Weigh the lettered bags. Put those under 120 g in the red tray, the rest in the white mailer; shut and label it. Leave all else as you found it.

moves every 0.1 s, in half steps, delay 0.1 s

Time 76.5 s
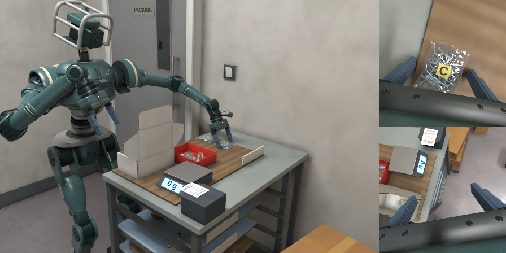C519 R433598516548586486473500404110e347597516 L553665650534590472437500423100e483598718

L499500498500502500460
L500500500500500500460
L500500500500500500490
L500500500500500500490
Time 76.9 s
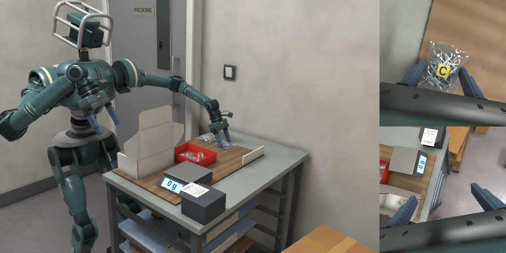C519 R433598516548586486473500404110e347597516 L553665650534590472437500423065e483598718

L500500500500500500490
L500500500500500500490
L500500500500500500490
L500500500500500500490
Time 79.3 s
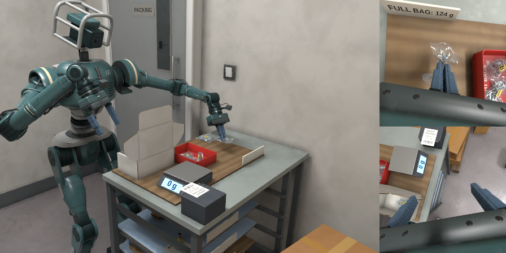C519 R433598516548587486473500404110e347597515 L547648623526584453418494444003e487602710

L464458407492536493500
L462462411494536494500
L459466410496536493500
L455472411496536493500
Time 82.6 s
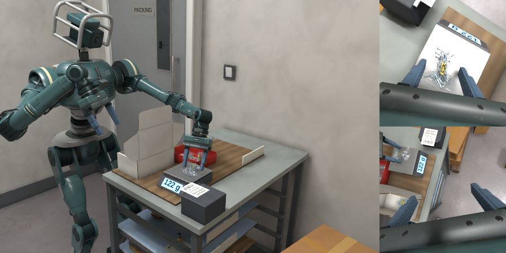C519 R433598516548586486473500404110e347597515 L507652549481588458409500541062e486607640

L500500500500500500460
L500500500500500500460
L500500500500500500490
L500500500500500500490
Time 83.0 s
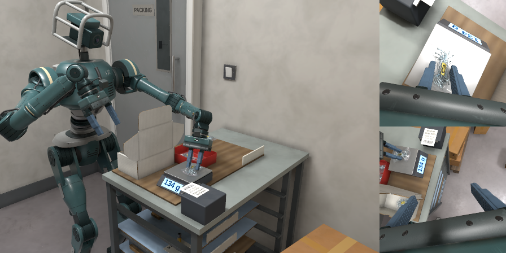C519 R433598516548586486473500404110e347597515 L507652549481588458409500541026e486607640

L501500502500500500490
L501500502500500500490
L500500500500500500491
L500500500500500500492
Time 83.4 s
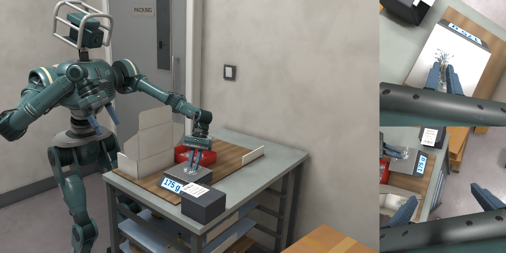C519 R433598516548586486473500404110e347597515 L507652549481588457409500541012e486607640

L500500500500500500494
hold
hold
hold
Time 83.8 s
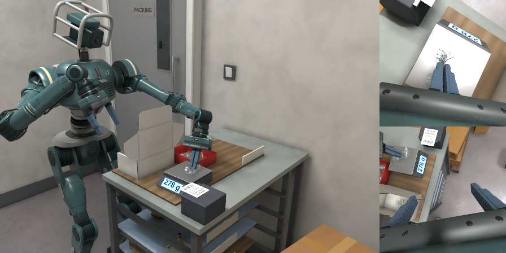C519 R433598516548586486473500404110e347597516 L507652549481588457409500541004e486607640

hold
hold
L500502500
hold
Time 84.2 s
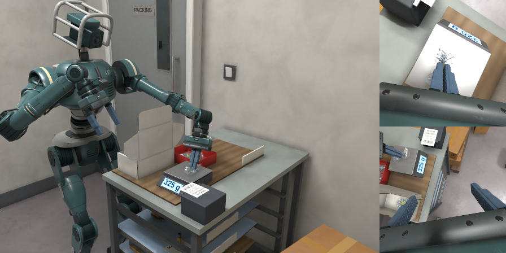C519 R433598516548586486473500404110e347597516 L507652549481588457409500541004e486607640

hold
hold
hold
hold
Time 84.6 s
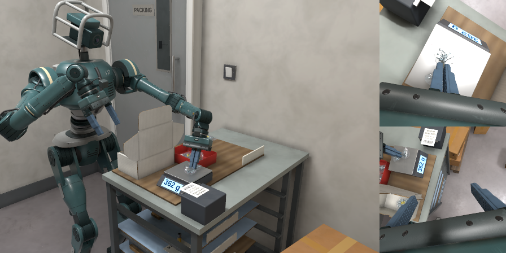C519 R433598516548586486473500404110e347597516 L507652549481588457409500541004e486607640

hold
hold
hold
hold
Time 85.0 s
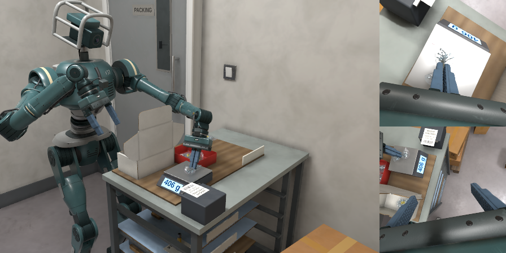C519 R433598516548586486473500404110e347597516 L507652549481588457409500541004e486607640

hold
hold
hold
hold
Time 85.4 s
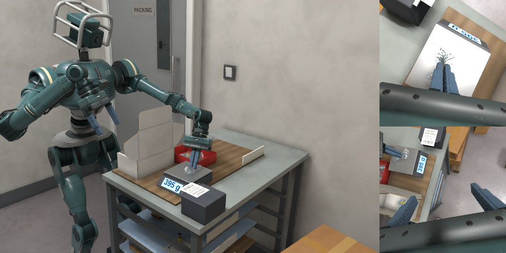C519 R433598516548586486473500404110e347597516 L507652549481588457409500541004e486607640

hold
hold
hold
hold
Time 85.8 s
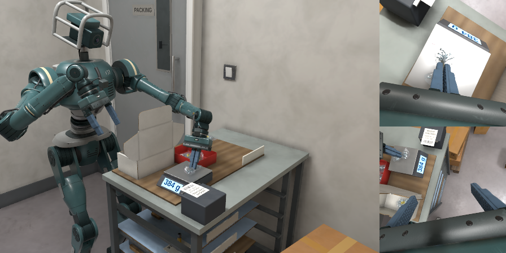C519 R433598516548586486473500404110e347597516 L507652549481588457409500541004e486607640

hold
hold
hold
hold
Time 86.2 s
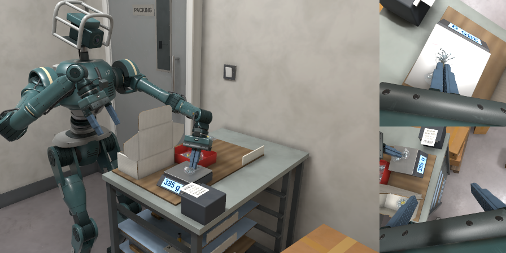C519 R433598516548586486473500404110e347597516 L507652549481588457409500541004e486607640

hold
hold
hold
hold
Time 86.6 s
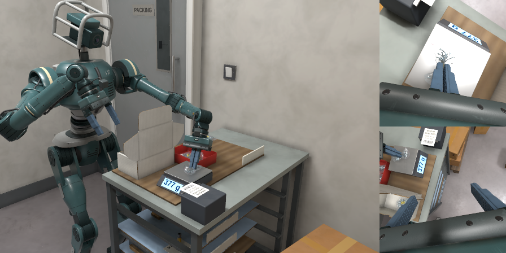C519 R433598516548586486473500404110e347597515 L507652549481588457409500541004e486607640

hold
hold
hold
hold
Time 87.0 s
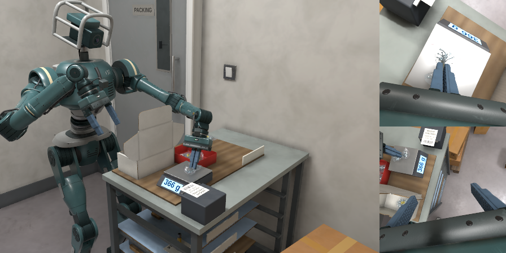C519 R433598516548586486473500404110e347597516 L507652549481588457409500541004e486607640

hold
hold
hold
L500496500
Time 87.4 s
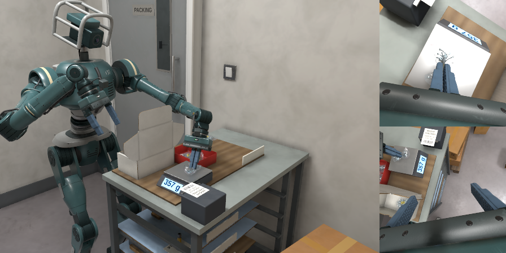C519 R433598516548586486473500404110e347597516 L507652549481588457409500541004e486607640

L495468503499502498500
L491434505495506496500
L484406509489512493500
L480390514485518490500
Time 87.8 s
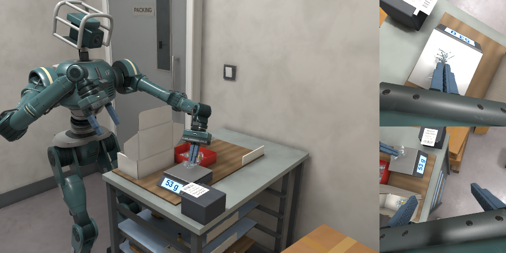C519 R433598516548586486473500404110e347597515 L506643550481588456410503544003e488605642

L475386517483520491500
L472390519483520491500
L467390524485518490500
L462394529486516492500e513480522
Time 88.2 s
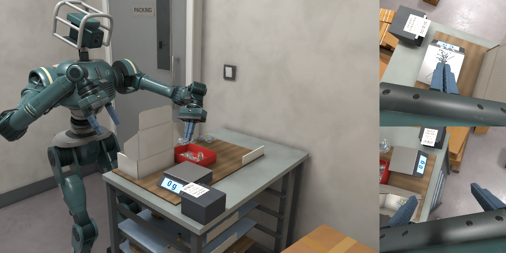C519 R433598516548586486473500404110e347597516 L501619553481583448418515555003e492600649

L455400533487516494500
L450408538489514493500
L445412544492510493500
L439416550494508497500
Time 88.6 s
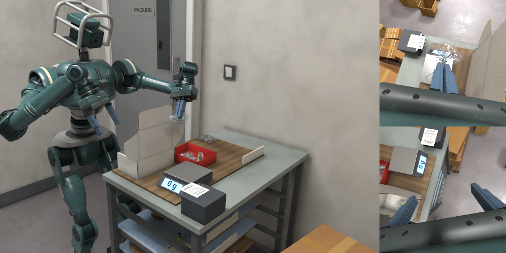C519 R433598516548586486473500404110e347597515 L491598561481580443425526561003e495595654

L433428555
L429442560497502499500
L423470566500498500500
L420500570504496502500
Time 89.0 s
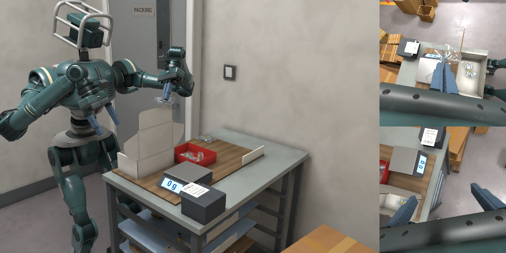C519 R433598516548586486473500404110e347597515 L476584573481578441427529562003e497590660

L429540565505494504500
L441572553506490506500
L458596539509488508500
L472606528512486509500
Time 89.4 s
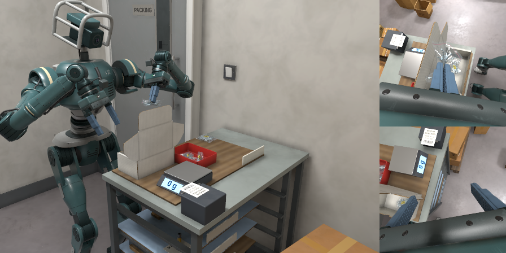C519 R433598516548586486473500404110e347597516 L462594585483580442423525558004e498594669

L486612515514482508500
L495614507514480508500
L501616502515480510500
L504616500516478512500
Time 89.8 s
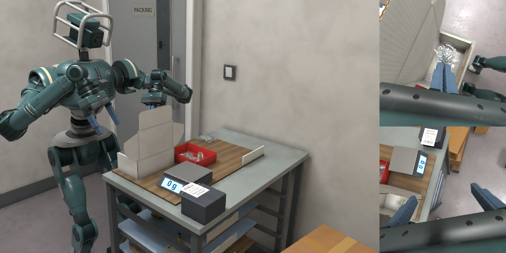C519 R433598516548586486473500404110e347597515 L460618588485584448414515549004e495604677

L506614499518476511500
L505610497518476511500
L503602498514482508500
L502588496509488504500
